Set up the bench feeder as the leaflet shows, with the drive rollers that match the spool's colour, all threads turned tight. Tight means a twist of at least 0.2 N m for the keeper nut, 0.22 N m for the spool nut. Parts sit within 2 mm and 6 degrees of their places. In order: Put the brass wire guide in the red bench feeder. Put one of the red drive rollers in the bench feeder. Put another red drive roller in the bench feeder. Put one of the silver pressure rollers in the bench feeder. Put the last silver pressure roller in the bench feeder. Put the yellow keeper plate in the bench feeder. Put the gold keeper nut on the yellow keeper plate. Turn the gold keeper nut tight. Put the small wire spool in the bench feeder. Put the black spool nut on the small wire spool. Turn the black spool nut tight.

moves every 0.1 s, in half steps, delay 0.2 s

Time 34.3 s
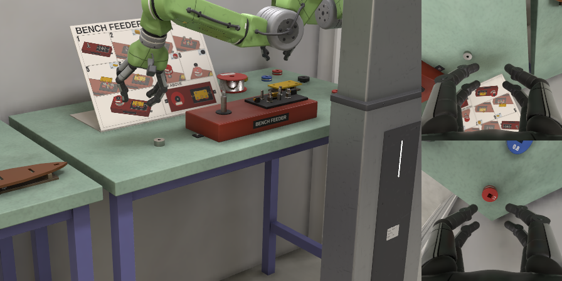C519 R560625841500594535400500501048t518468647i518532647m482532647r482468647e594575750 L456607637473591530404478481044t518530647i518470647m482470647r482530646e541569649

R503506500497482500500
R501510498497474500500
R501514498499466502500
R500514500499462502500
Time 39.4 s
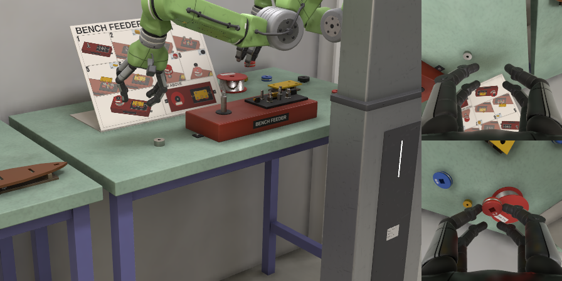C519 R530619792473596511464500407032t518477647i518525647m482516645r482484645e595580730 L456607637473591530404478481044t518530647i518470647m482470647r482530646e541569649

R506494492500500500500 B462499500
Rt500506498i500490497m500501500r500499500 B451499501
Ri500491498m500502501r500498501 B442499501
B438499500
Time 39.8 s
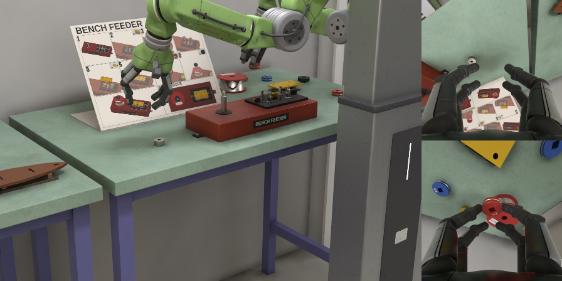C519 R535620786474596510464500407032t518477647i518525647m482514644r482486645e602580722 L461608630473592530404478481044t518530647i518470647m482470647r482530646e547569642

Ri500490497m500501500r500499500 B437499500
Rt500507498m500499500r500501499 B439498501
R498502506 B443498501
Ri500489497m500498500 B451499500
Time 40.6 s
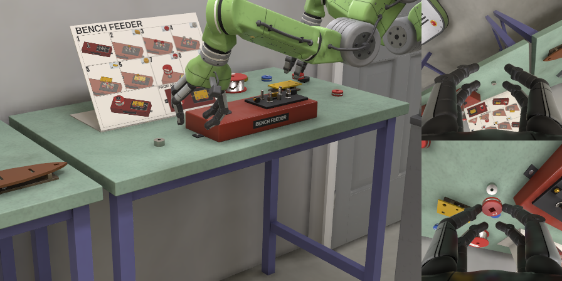C519 R565619747473596510464500407032t518477647i518525647m482514645r482485644e630580686 L492607591473591530404478481044t518530647i518470647m482470647r482530646e576569605

Rt500506499i500491498m500503501r500498501
Rt500505499i500492498r500497501
hold
Ri500493498m500502500r500498500
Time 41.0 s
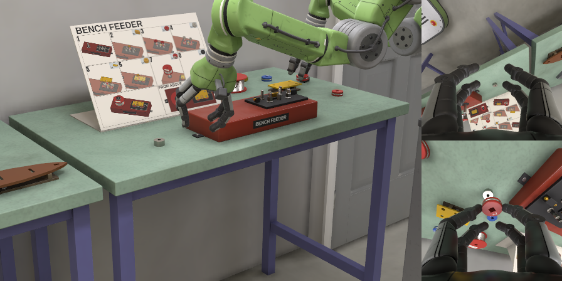C519 R566619745473596510464500407032t518477647i518525647m482515645r482485645e632580683 L493607589473591530404478481044t518530647i518470647m482470647r482530646e578569602

Rt500505498m500502500r500498500
hold
Rt500506498i500492498m500499500r500501500
Rt500509498i500488497m500495499r500505499
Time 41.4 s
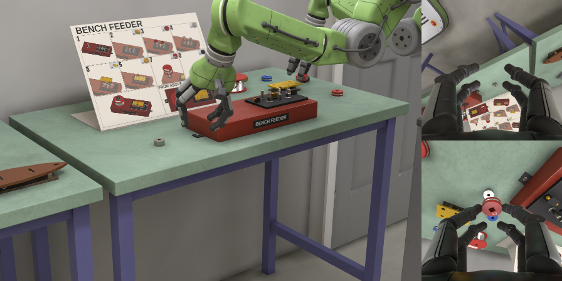C519 R567619745473596510464500407033t518476647i518525647m482518645r482483645e632580683 L493607589473591530404478481044t518530647i518470647m482470647r482530646e578569602

Rt500512497i500483495m500490497r500510497
R499496492500498500500t500511497m500493497r500507497
R493490480500494500500t500508497i500486496m500498499r500502499
R480484460500488500500t500506498i500490497m500505501r500496501
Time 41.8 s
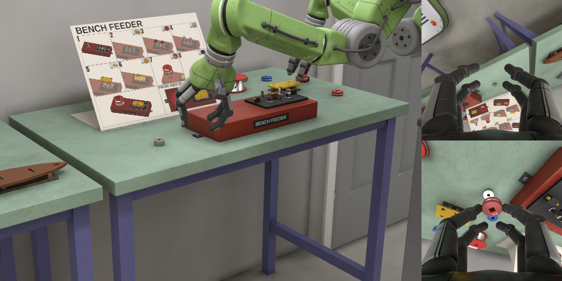C519 R566619745474596510464500407032t518477647i518525647m482513644r482487644e632580683 L493607590473592530404478481044t518530647i518470647m482470647r482530646e578569602

R467478440499480502500t500505499i500492498m500507503r500493503
R458472426499476502500i500493498m500507502r500493502
R451466418499472502500m500504501r500496501
R449464414500470503500t500505498
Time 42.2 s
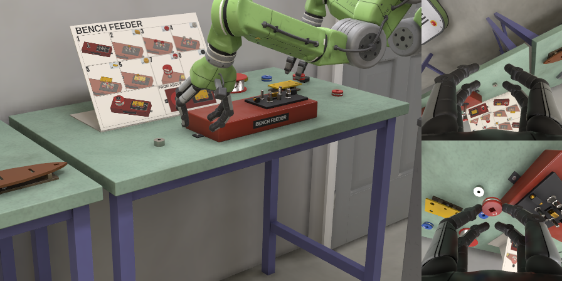C519 R562617738472596508472500404032t518477647i518525647m482514644r482486644e631580681 L493607589473591530404478481044t518530647i518470647m482470647r482530646e578569602

R451464413499470504500
R450472410499468504500t500506498i500490498m500498500r500502500
R450486410499468504500t500509498i500487497m500495499r500505499
R451500415499470504500t500512496i500483495m500491497r500509497
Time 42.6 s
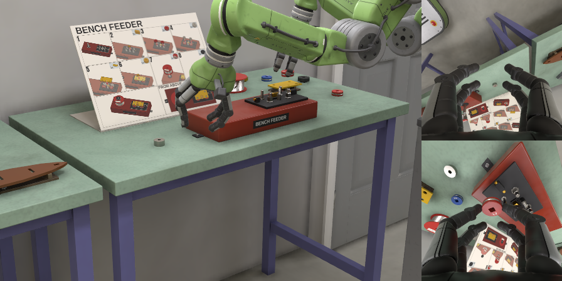C519 R551609719470595502493500400033t518477647i518525647m482518645r482483645e628579677 L493607589473592530404478481044t518530647i518470647m482470647r482530646e578569602

R457512425499474504500t500510497i500485496m500494498r500506498
R468516443499480504500t500508498i500488497m500499500r500501500
R481514463498488503500t500506499i500490498m500505502r500495502
R492508481499494502500t500505499i500492498m500507502r500493502
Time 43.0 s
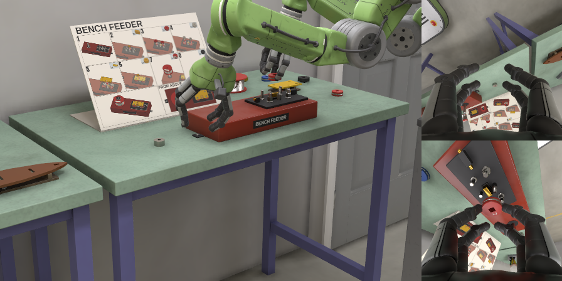C519 R540609701468595495515500401032t518477647i518525647m482511643r482490643e625578673 L493607589473591530404478481044t518530647i518470647m482470647r482530646e578569602

Rt500504499i500493498m500506502r500493502
Ri500494498m500505501
R504498501499500502500t500504499i500495499r500497501
Ri500494498
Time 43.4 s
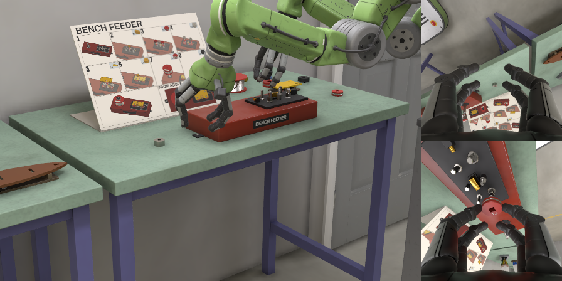C519 R537611696467594493521500402033t518476647i518525647m482517645r482484645e624579672 L493607589473591530404478481044t518530647i518470647m482470647r482530646e578569602

Rt500505498i500492498m500499500r500501500
Rt500506498i500491497m500497499r500503499
Rt500507498i500490497m500496499r500504499
Rt500508498i500488497m500495499r500504499
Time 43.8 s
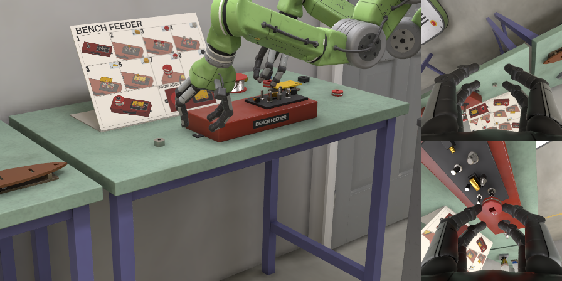C519 R537611696467594493521500402033t518476647i518525647m482519646r482481646e625579672 L493607589473591530404478481044t518530647i518470647m482470647r482530646e578569602

Rm500496499r500503499
Rt500507498i500490498m500499500r500501500
R504504498502500501500t500506498i500491498m500502500r500498500
R506512499500500503500t500505499i500493498m500504501r500496501
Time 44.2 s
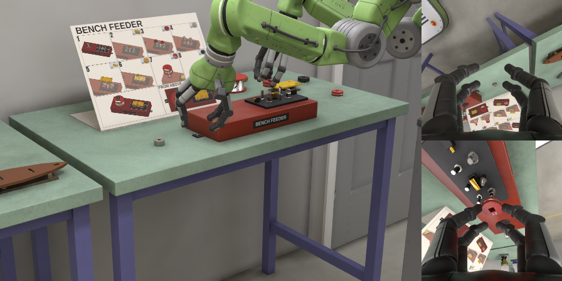C519 R537611696467594493521499402032t518477647i518525647m482514645r482486645e625579672 L493607589473591530404478481044t518530647i518470647m482470647r482530646e578569602

R507518500500500503500t500504499i500494498m500504501r500496501
R507520500t500505499i500493498r500498501
R504518501t500506498i500491498m500499500r500501500
R503516500t500507498i500490497m500497499r500503499
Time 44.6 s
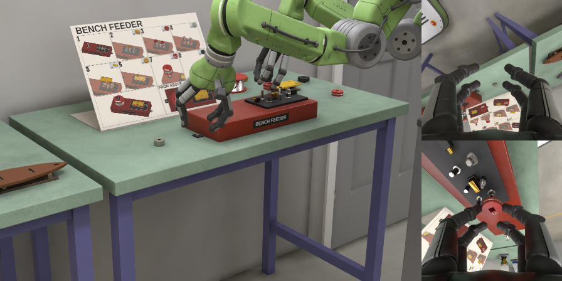C519 R538614696466594493521500402033t518476647i518525647m482517645r482483645e626580671 L493607589473591530404478481044t518530647i518470647m482470647r482530646e578569602

R503514500
R504514498m500499499
R503512500i500491498
R503514500
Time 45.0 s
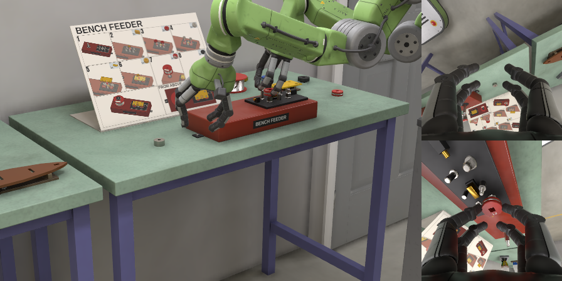C519 R538618696466594493521500402032t518477647i518525647m482516645r482484645e627582671 L493607589473591530404478481044t518530647i518470647m482470647r482530646e578569602

R503512500
R504512498
hold
R503502500
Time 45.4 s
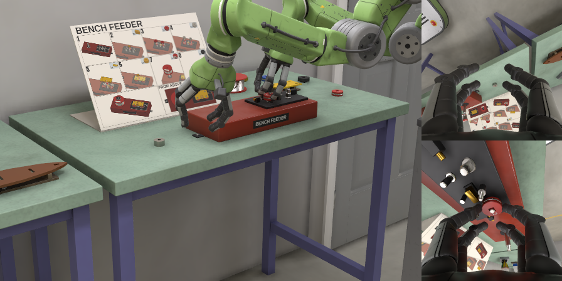C519 R538621696466594493521500402032t518477647i518525647m482516644r482485645e628582671 L493607589473591530404478481044t518530647i518470647m482470647r482530646e578569602

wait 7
R503500500t500504499i500494498
Rt500501500i500498500
Rt500499500i500501500m500501500r500499500
Rt500498500i500501500m500502500r500498500
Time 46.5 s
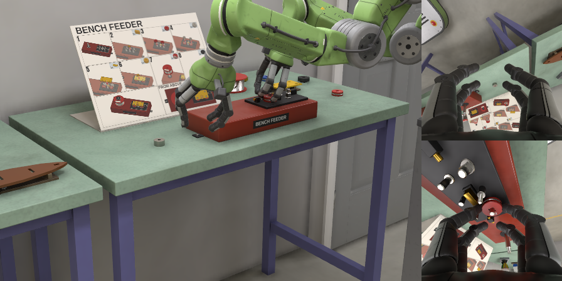C519 R538622696465594493521500402033t518477647i518525647m482516644r482485645e628583671 L493607589473591530404478481044t518530647i518470647m482470647r482530646e578569602

Rt500498500i500502500m500503500r500497500
Rt500497500i500502500m500503500r500497500
Rt500494500i500505500m500508501r500491501
Rt500495499i500503499m500509501r500490501
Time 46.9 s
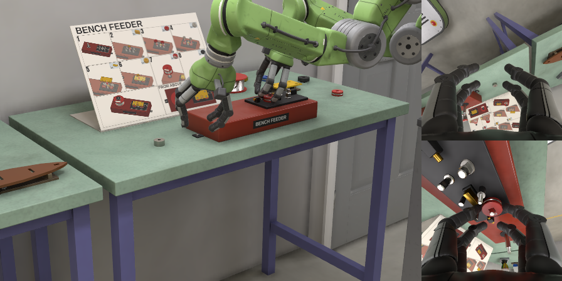C519 R538622696466594493521500402037t518475647i518527647m482518644r482483645e628583671 L493607589473591530404478481044t518530647i518470647m482470647r482530646e578569602

Rt500496499i500500499m500508501
Rt500499499i500499500m500505501r500495501
R503496500t500501500m500503501
R503484500t500502500
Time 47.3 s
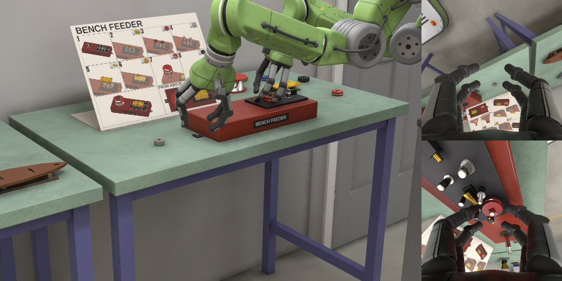C519 R538622696466594493521500402045t518469646i518530646m482527645r482473646e628583671 L493607589473591530404478481044t518530647i518470647m482470647r482530646e578569602

R504470501500502500500
R506456505500504500500r500499500
R512452511498508499500
R525462524498520496500
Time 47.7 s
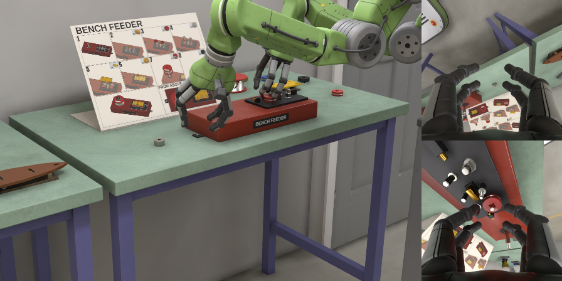C519 R538618697466594493520500402043t518470646i518530647m482528646r482472646e628582671 L493607589473591530404478481044t518530647i518470647m482470647r482530646e578569602

R536480535497530490500
R540488543496534489500
R542490544497534490500
R543494545499536492500
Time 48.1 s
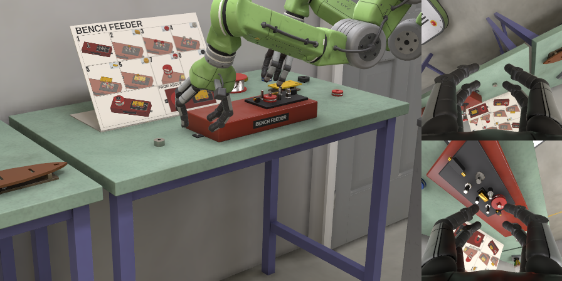C519 R544612703469595497503498400043t518471646i518530647m482528646r482471646e628580672 L493607589473591530404478481044t518530647i518470647m482470647r482530646e578569602

R542494544499536492500
R540496543499536492500
R542500544499536492500
R542502544500536493500
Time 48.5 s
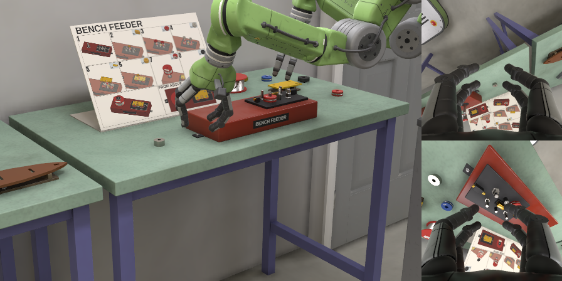C519 R553610713474597503477497403043t518471646i518530647m482528646r482471646e629580674 L493607589473591530404478481044t518530647i518470647m482470647r482530646e578569602

R540504543500536493500
R541506541502536494500
R540508543504536495500
R542510544504538495500
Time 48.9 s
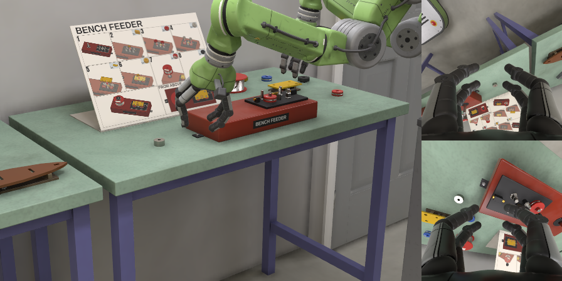C519 R561611722481598508452498412043t518471646i518530647m482528646r482471646e631579675 L493607589473591530404478481044t518530647i518470647m482470647r482530646e578569602

R540510543502538497500
R541512541502536497500
R541514541505536496500
R541514541505536496500
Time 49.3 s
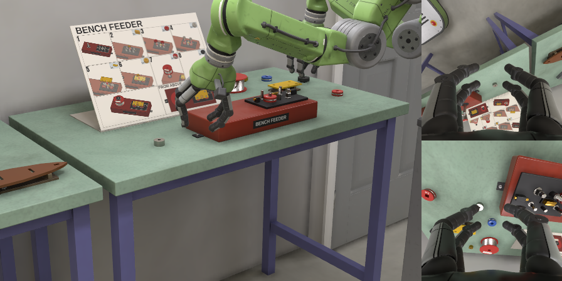C519 R570614732486598515430501429043t518471646i518530647m482528646r482471646e633580676 L493607589473591530404478481044t518530647i518470647m482470647r482530646e578569602

R540514543506536499500
R540514543506536499500
R541514541507536498500
R543512543508536499500
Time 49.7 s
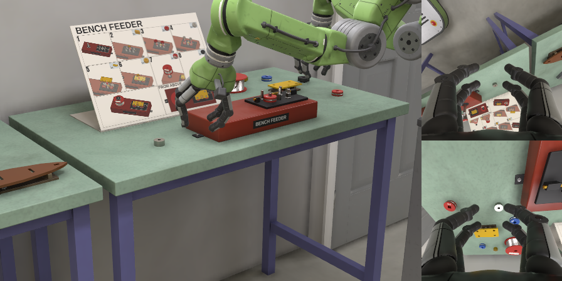C519 R578617742493598521413504450043t518471646i518530647m482528646r482471646e634582678 L493607589473591530404478481044t518530647i518470647m482470647r482530646e578569602

R540512543509536502500
R540512543509536502500
R540512543509536502500
R541514541509536502500
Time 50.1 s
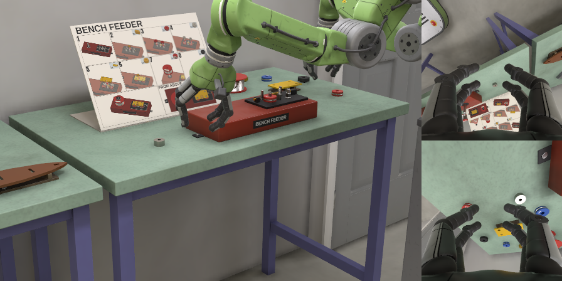C519 R587620751499596527403506476043t518471646i518530647m482528646r482471646e636583679 L493607589473591530404478481044t518530647i518470647m482470647r482530646e578569602

R541512541510536503500
R540510543510534503500
R539512542510534503500
R537510538512532504500
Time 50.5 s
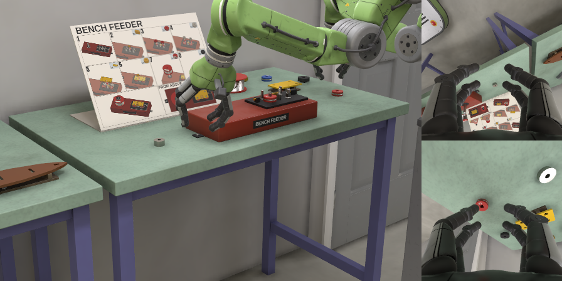C519 R596623761505595532400505503043t518471646i518530647m482528646r482471646e637584681 L493607589473591530404478481044t518530647i518470647m482470647r482530646e578569602

R531508531509526504500
R522506521506518502500
R513502512504510501500
hold
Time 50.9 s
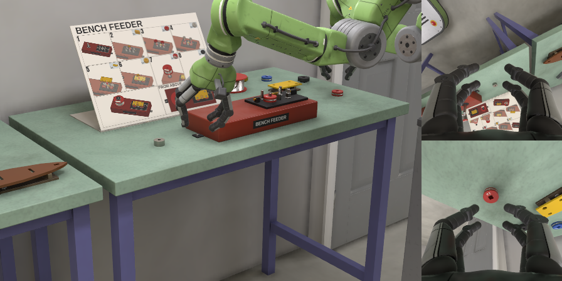C519 R603625769510593536403501524043t518471646i518530647m482528646r482471646e637585683 L493607589473591530404478481044t518530647i518470647m482470647r482530646e578569602

hold
hold
hold
hold
hold
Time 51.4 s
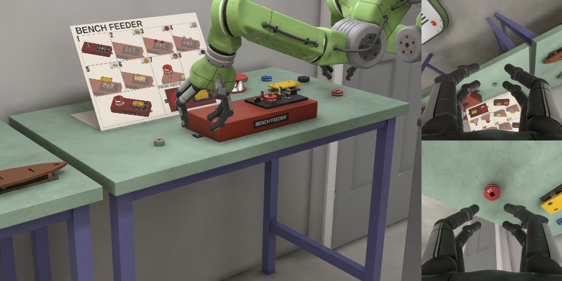C519 R604625770511592537404501527043t518471646i518530647m482528646r482471646e637585683 L493607589473591530404478481044t518530647i518470647m482470647r482530646e578569602

hold
R501500498500504500500t500497500i500503500m500504500r500496500
R503502500500508500500
R503506500499516502500r500497500
R503508500499522502500
R501510498499528502500
R502512497499532502500
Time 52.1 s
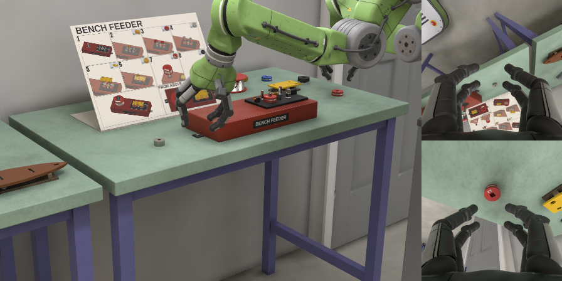C519 R604626770513592536406501533048t518468646i518532647m482532646r482468646e637585684 L493607589473591530404478481044t518530647i518470647m482470647r482530646e578569602

R504512498500534500500
R504512498500534500500
R504512498500534500500
R504512498501534498500
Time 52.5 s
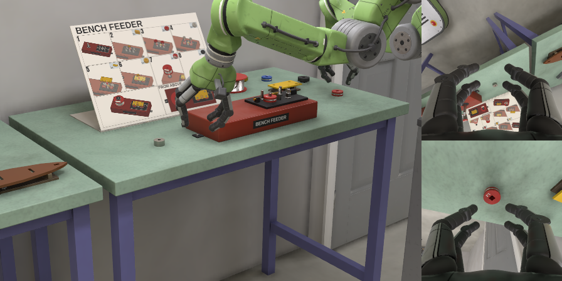C519 R605629770520593532415500553048t518468646i518532647m482532646r482468646e634584687 L493607589473591530404478481044t518530647i518470647m482470647r482530646e578569602

R503514500501530498500
R504516498501526498500
R502518497503518500500
R501516498503510500500
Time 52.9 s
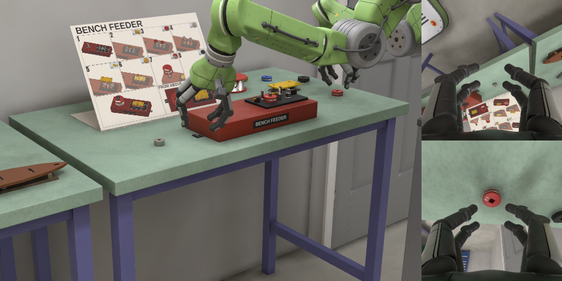C519 R605632770528592526431500572048t518468646i518532647m482532646r482468646e631582690 L493607589473591530404478481044t518530647i518470647m482470647r482530646e578569602

R501518498500504500500
R501516498
hold
R501502498
